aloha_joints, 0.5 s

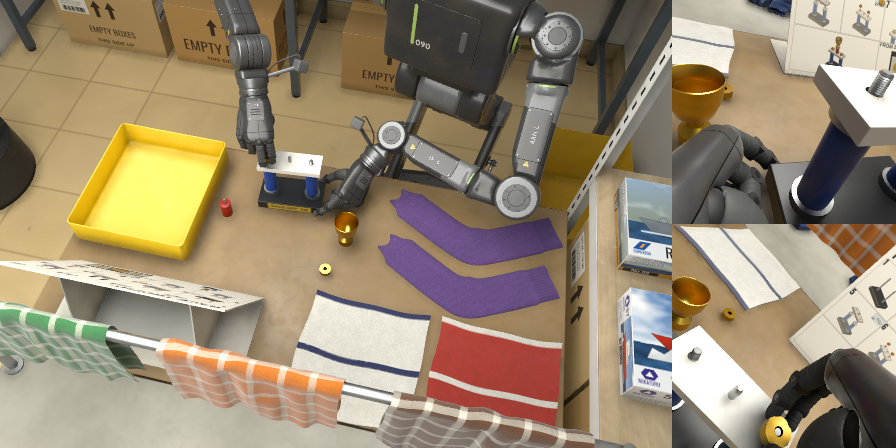R joints 118 67 -121 120 80 -42 23, 445 -230 152, 3 2 -100, 82 57 3, 16, tips 14 30 124, 25 61 126, 6 60 125, -10 42 56, -22 41 51. L joints 49 15 -90 110 -11 -77 141, 405 -122 18, 30 -71 -64, -92 -40 1, 51, tips 14 -2 124, 14 -90 125, 6 -45 62, -10 -43 56, -22 -42 51. Torso joints 291. Base. Camera 1099 304 1173, -47 -26 -84, -50 87 1
[0.848, 0.256, -1.578, 1.927, -0.186, -1.339, 2.462, 0.53, 0.014, -0.002, 0.124, 0.014, -0.090, 0.125, 0.006, -0.045, 0.062, -0.010, -0.043, 0.056, -0.022, -0.042, 0.051, 2.054, 1.173, -2.113, 2.100, 1.398, -0.731, 0.400, 0.16, 0.014, 0.030, 0.124, 0.025, 0.061, 0.126, 0.006, 0.060, 0.125, -0.010, 0.042, 0.056, -0.022, 0.041, 0.051, 0.291, 0.000, 0.000, 0.000]

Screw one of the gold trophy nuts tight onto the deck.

[0.849, 0.257, -1.582, 1.930, -0.194, -1.340, 2.459, 0.37, 0.012, -0.038, 0.120, 0.017, -0.055, 0.121, 0.006, -0.045, 0.062, -0.010, -0.043, 0.056, -0.021, -0.041, 0.052, 2.052, 1.167, -2.105, 2.136, 1.276, -0.782, 0.604, 0.01, 0.019, 0.058, 0.113, 0.021, 0.043, 0.119, 0.006, 0.049, 0.119, -0.010, 0.044, 0.055, -0.021, 0.041, 0.051, 0.291, 0.000, 0.000, 0.000]
